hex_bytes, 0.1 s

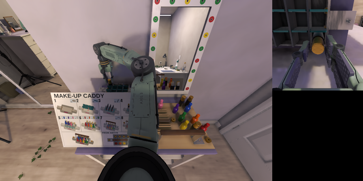R -216 452 588, 2 100 -1, -100 2 2, 33. Base. Camera 554, 0 70 72, 100 0 0

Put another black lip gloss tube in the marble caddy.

8067F778A800800800B87800800800
